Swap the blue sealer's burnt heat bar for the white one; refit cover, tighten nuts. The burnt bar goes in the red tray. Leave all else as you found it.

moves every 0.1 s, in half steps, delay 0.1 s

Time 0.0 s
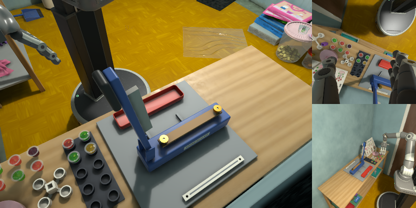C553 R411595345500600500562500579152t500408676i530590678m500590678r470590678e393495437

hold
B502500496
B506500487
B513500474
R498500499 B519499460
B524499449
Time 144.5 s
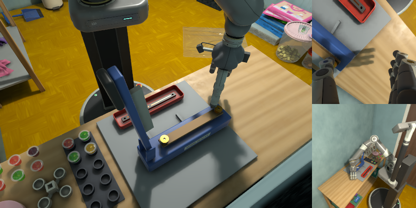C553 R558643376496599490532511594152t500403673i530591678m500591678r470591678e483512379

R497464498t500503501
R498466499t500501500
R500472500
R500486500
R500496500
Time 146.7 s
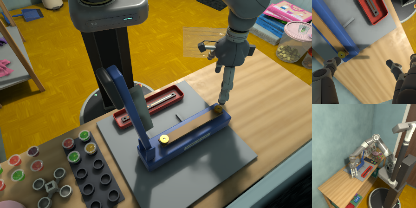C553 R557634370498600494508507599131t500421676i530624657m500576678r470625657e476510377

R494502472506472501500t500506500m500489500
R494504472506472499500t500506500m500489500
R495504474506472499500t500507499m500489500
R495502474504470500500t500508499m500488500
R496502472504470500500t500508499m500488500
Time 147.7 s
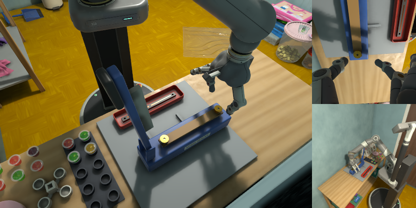C553 R554635355498600503455496589075t500443676i530624657m500541678r470625657e470519368

R494502475t500511500m500495500
R495502481t500512500m500495500e495510492
R497500489t500512500
Rt500512500
Rt500504500
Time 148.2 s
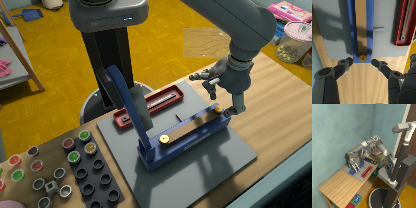C553 R553636350499600503455496589050t500458676i530624657m500531678r470625657e468521366

Rt500503499i500498502m500494498r500498502
Rt500504500i500501500m500499500r500501500
Rt500505500
hold
Rt500501500i500499501m500499500r500499501
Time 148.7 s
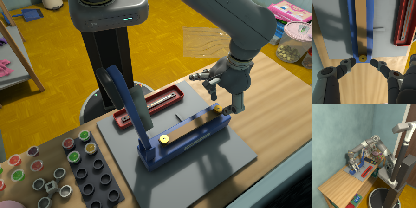C553 R553636350499600503455497589041t500464676i530625657m500529678r470625656e468521366

Rt500502500i500499500m500501500r500501499
Rr500501499
R500504500
R503518499
R503530499i500501500
R503530499i500500501r500502498
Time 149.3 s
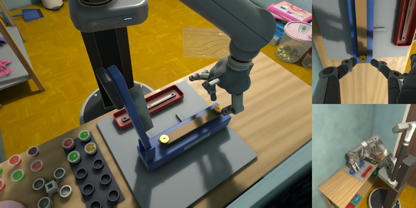C553 R553637350499600503455497589039t500467676i530624657m500530678r470623658e469522366

R503522499i500500501
hold
R500502500
R499500502
R499500502501500503500i500501499
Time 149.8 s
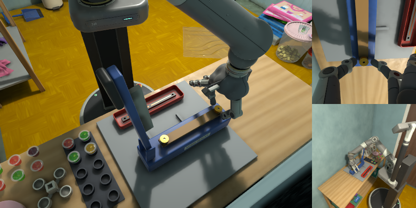C553 R554642350499600503455497589039t500467676i530624658m500530678r470623659e471525365

hold
R500500500500500500500
Ri500502498
hold
Rt500504500i500502498m500496500r500502498
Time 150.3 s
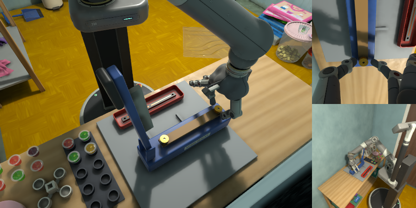C553 R554642350498600503455496589039t500467676i530623659m500530678r470623659e471525365

Rt500505500m500495500
Rt500505500m500495500
Rt500505500m500495500
Rt500505500m500495500
Rt500505500m500495500
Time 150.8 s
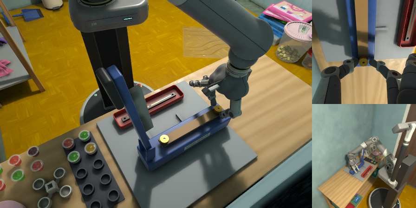C553 R554642350498600503455496589029t500472676i530622659m500525678r470622660e471525365

Rt500500501m500495500
Rt500501500m500499500
Rt500506498i500501499m500491497r500501499
Rt500512495i500497502m500484493r500497502
R500500500500502500500t500515494i500493506m500478491r500494505
R500500500500516500500i500492506r500492506
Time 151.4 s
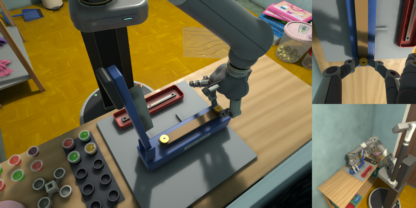C553 R554642350498600503455496589021t500475676i530620661m500520678r470620661e471525365

R500498500500530500500t500514495i500494505r500494504
R500498500500536500500i500495504r500496503
R500498500500536500500i500494504r500499501
R500498500500536500500i500496502
R500498500500536500500e496498500
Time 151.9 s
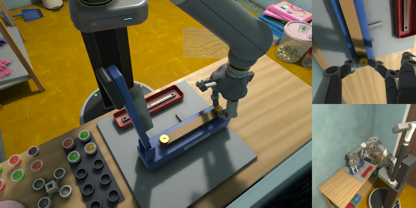C553 R554642350499600504479496598020t500476675i530610669m500520678r470608671e471524366

R500498500500536500500
R500498500500536500500
R500498500500536500500
R500498500500534500500
R500498500500520500500
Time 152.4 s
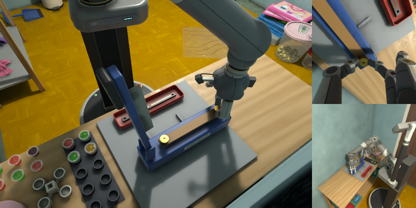C553 R554642350500600504514496599020t500476675i530602674m500520678r470608670e471523366

hold
R497498501500502500500
hold
hold
Rt500511496i500505497m500484494
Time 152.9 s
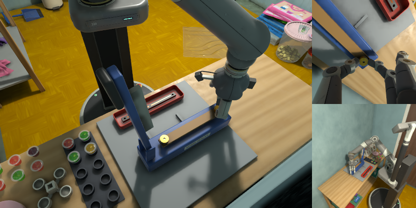C553 R555642350501600503522496597021t500476676i530602674m500520678r470608670e471522366

Rt500504499i500502499m500494498
Rt500499500i500501500m500501500
Rt500498500m500502500
R499500502t500497500m500503500
Rt500496500i500498501m500504500
R500500500t500494500i500511493m500507500r500508494
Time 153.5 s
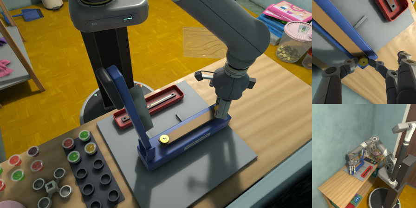C553 R554642350501600504523496597025t500474676i530602674m500522678r470608670e471522366

Rt500496500i500517488r500512491
Rt500498500r500512491
Ri500510492r500508493
R500500500500498500500i500509492r500505495
R500500500500484500500i500509492r500505496
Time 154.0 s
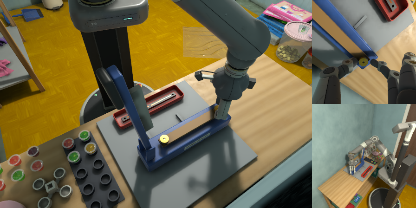C553 R554642350501600504523496597037t500469676i530616665m500529678r470620661e472522366

R500500500500470500500i500508493r500503497
R500500500500464500500i500508493
R500500500500464500500i500505496r500505496
R500500500500464500500i500503497r500508493
R499500502500464500500
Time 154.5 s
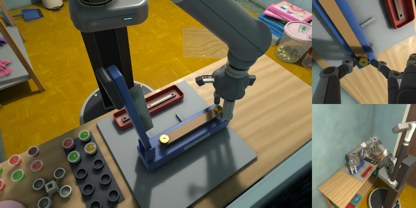C553 R554642350500600504497496600037t500469676i530624658m500529678r470618663e472523366

R499500502500464500500r500504496
R500500500500464500500e495510492
R500498500500464500500
R498498499500468500500
R500500500500480500500
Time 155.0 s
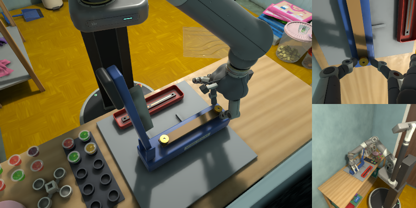C553 R554642350498600504463496593037t500469676i530625657m500529678r470625657e471525365

hold
hold
hold
Rt500504500m500496500
Rt500505500m500495500
Rt500505500m500495500
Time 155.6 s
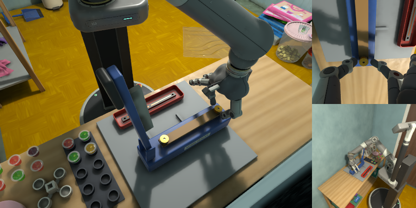C553 R554642350498600503455496589036t500469676i530625657m500528678r470625656e471525364

Rt500505500m500495500
Rt500505500m500495500
Rt500505500m500495500
Rt500500499m500495500
Rt500505498i500498502m500492497r500498502
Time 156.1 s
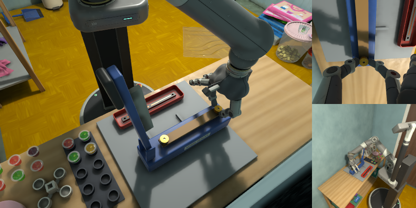C553 R554642350498600503455496589023t500475676i530625657m500521679r470625656e471525364

Rt500511496i500493506m500485494r500493506
Rt500516495m500479491r500493506
R500500500500502500500i500492506r500492506
R500498500500516500500i500492506m500479491r500492506
R499498502500530500500i500492506r500492506
R499498502500534500500i500492505r500492505
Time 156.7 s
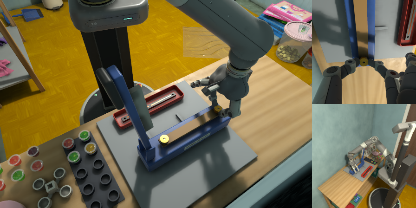C553 R554642350498600504460496591020t500477676i530616664m500520678r470616664e471525365

R499498502500536500500i500492505r500492505
R500498500500536500500i500492505r500492505
R500498500500536500500i500492505r500492505
R500498500500536500500i500492505r500492505
R499498502500536500500i500494503r500493504
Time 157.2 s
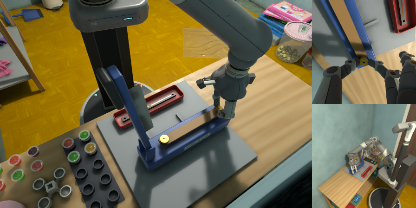C553 R554642350499600504493496600020t500477676i530604672m500520678r470604672e471523366

R499498502500536500500e497498501
R500498500500534500500
R500498500500520500500i500497501
hold
R497500501500502500500
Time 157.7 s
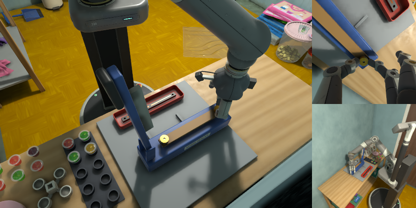C553 R555642350501600504521496598021t500476676i530597675m500520678r470597676e471522366

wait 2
Rt500511496m500484494
Rt500504499m500494498
Rt500499500m500501500
Rt500498500m500502500
R499500502t500497500m500503500
Rt500496500m500504500
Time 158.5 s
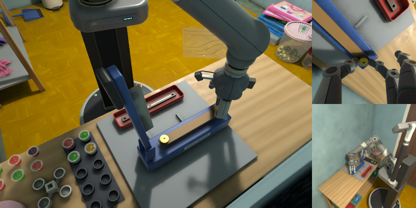C553 R554642350501600503523497597025t500474676i530595676m500522678r470597676e471522366

Rt500493500i500514492m500506500r500513492
Rt500495500i500517491r500517490
Rt500498500i500517490m500504500r500516490
Ri500515490m500502500r500516489
R500498500500498500500i500513490r500512491
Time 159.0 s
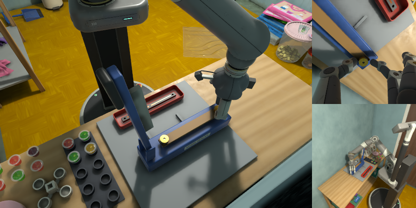C553 R554642350501600504523496597037t500468676i530612667m500528678r470613666e471522366

R500498500500488500500i500510492r500509493
R500500500500476500500
R500500500500470500500
R500500500500468500500i500502499r500501499
R500500500500468500500
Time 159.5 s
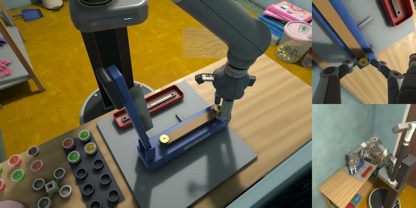C553 R554642350500600504505496600037t500469676i530624658m500529678r470624658e471523366

R500500500500470500500
R498500499500470500500
R498500499500472500500
R500500500500484500500
hold
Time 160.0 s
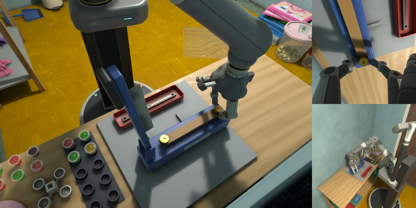C553 R554642350499600504477496597037t500469676i530623658m500529678r470624657e471524365

hold
R500500500500500500500
hold
Rt500505500m500496500
Rt500506500m500495500
Rt500506500m500495500
Rt500506500m500495500
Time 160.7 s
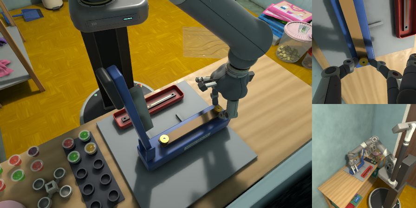C553 R554642350499600504476496597030t500473676i530623658m500525678r470624657e471524365

Rt500501500m500495500
Rm500495500
Rt500505498i500501499m500495498
Rt500511496i500498502m500488495r500496503
Rt500517494i500494505m500481492r500493506
Rt500517494i500491507m500479492r500493506
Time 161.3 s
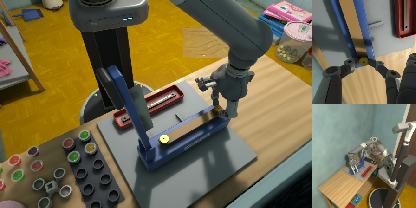C553 R554642350499600504476496597023t500475676i530622659m500521678r470622659e471524365

R499498502500502500500i500491507r500492506
R499498502500512500500i500494505m500479492r500492506
R499498502500524500500i500497502r500492506
R499498502500530500500r500492505
R499498502500532500500i500498501r500492505e497500498
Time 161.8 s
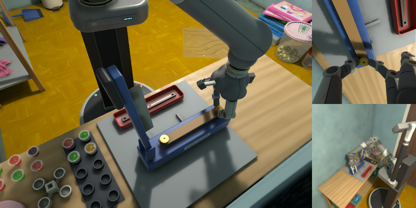C553 R554642350499600504488496599022t500476676i530609670m500521678r470611668e471523366

R499498502500532500500i500497502r500493504
R499498502500530500500i500497502r500493504
R499498502500530500500i500496502r500494503
R499498502500528500500i500499501r500495502
R499498502500518500500i500499501r500496502
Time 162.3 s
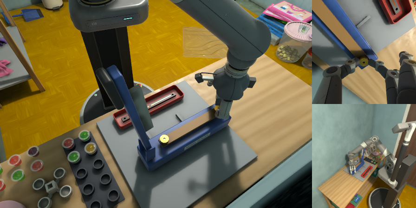C553 R554642350500600504518496598022t500476676i530604672m500521678r470600674e471523366

Ri500499501r500496502
Ri500502499
hold
R500500500500500500500
hold
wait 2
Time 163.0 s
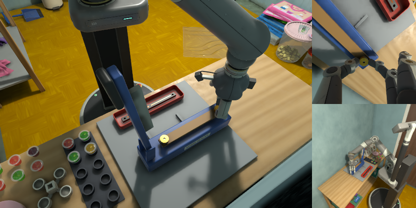C553 R554643350501600503522497597022t500476676i530606672m500521678r470595676e471522366

Rt500513495m500482493r500499500
Rt500505499i500501499m500492498
Rt500499500i500501500m500501500r500501500
Rt500498500m500502500r500501500
Rt500497500i500501499m500503500
Rt500496500m500503500
Rt500495500i500508495m500505500r500512493
Ri500514490r500520488
Rr500520487
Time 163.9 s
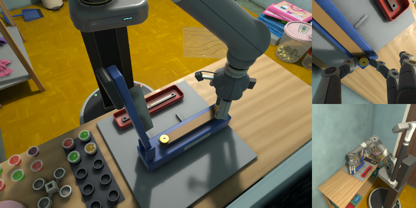C553 R555643350501600503523497597032t500471676i530607671m500526678r470598675e472522366

Ri500506495r500516489
Ri500505496r500511491
R499498502500488500500i500505496r500507494
R499498502500472500500
R499500502500466500500i500505495r500502498
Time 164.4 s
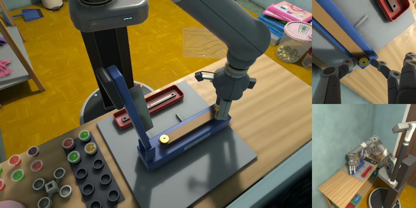C553 R555642350501600503521497598037t500469676i530617664m500529678r470621660e471522366

R500500500500464500500i500505496
R500500500500464500500i500505496r500501499
R500500500500464500500
R498500499500464500500i500503497
R498500499500464500500
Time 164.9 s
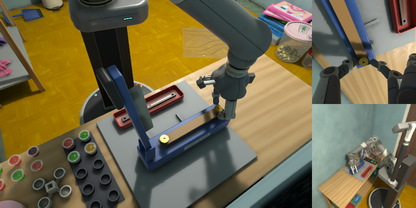C553 R554642350499600503485497599037t500469676i530624658m500529678r470624657e471523365

R500500500500464500500
R502498501500466500500
R501498503500476500500
R499500502
hold
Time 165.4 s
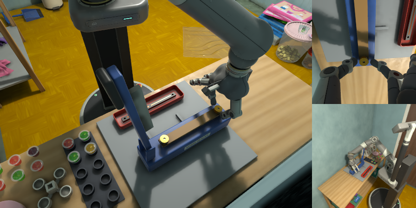C553 R554642350498600503455496589037t500469676i530625657m500529678r470624657e471524365

hold
Rt500504500m500498500
Rt500506500m500495500
hold
Rt500506500m500495500
Rt500501500m500495500
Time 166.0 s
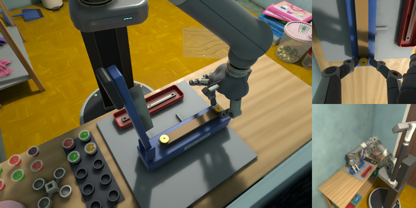C553 R554642350498600503455496589029t500473676i530625657m500525678r470624657e471524365

Rm500495500
Rt500503499m500498499
Rt500509497i500497503m500491497r500497503
Rt500515495i500493506m500484493r500494505
Rt500517494m500479492r500493506
Ri500492506r500492506
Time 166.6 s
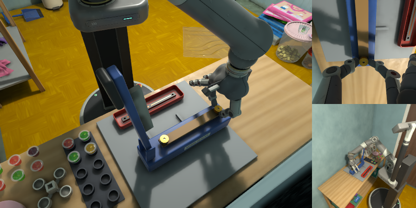C553 R554642350498600503455496589023t500475676i530622659m500521678r470622659e471524365

R500498500500512500500i500492506r500492506e498504496
R500498500500528500500i500492506m500480492r500492506
R499498502500536500500i500492505r500492505
R499498502500536500500i500492505r500492505
R499498502500536500500i500492505r500492505
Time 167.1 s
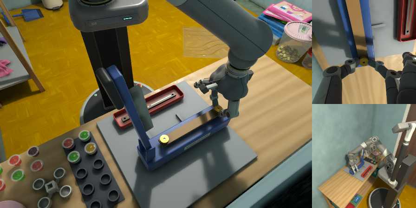C553 R554643350499600503468496595021t500476676i530611668m500521677r470611667e471524365

R499498502500536500500i500492505r500492505
R499498502500536500500i500493504r500492504
R499498502500536500500
R499498502500536500500r500495502
R500498500500536500500
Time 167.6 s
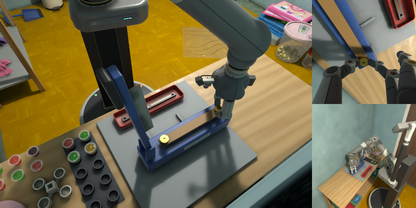C553 R554643350500600504505496600021t500476676i530599675m500520677r470598675e471523366

R500498500500524500500
R499498502500510500500
hold
hold
R499498502500500500500
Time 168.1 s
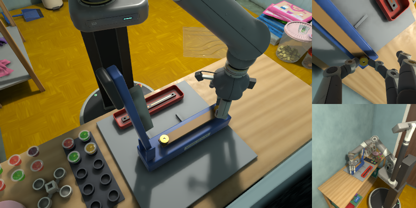C553 R555642350501600503522497597021t500476676i530599675m500520677r470596676e472522367

hold
hold
hold
R500500500500500500500
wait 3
Rt500512496i500499500m500484494r500499501
Rt500505499m500494498r500499500
Rt500499500i500501500m500501500r500500499
Rt500498500i500501500m500502500r500501500
Rt500497500m500503500r500501500
Rt500496500m500504500
Rt500494499i500511493m500506500r500512493
Rt500496499i500515491r500519489
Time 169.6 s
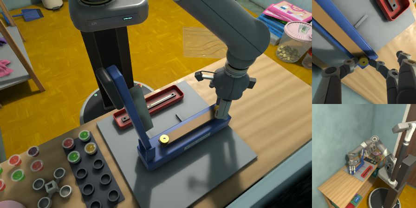C553 R555643350501600503522497597029t500472676i530599675m500524678r470596676e472522367

Rt500498500i500516490r500520488
Rt500499500i500514490r500517488
R500498500500498500500
R499498502502488501500i500506495r500507494
R497498501502474501500i500505495
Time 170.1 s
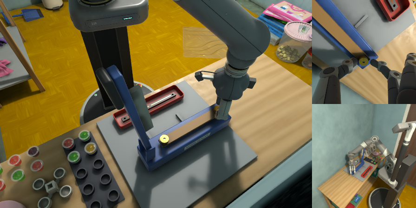C553 R555642350501600503520497598036t500469676i530620661m500528678r470621660e472522367

R497500501500464500500
R499500502500462500500i500503497
R500500500500464500500i500505496
R500500500500464500500
R500500500500464500500
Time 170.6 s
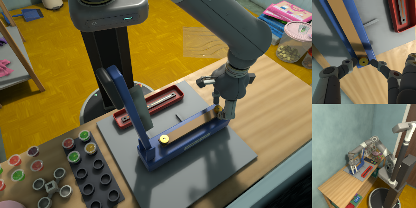C553 R554642350499600504487496599037t500469676i530623659m500528678r470624657e472523366

R500500500500464500500i500501499
R500500500500466500500
R500500500500466500500
R500500500500478500500
hold
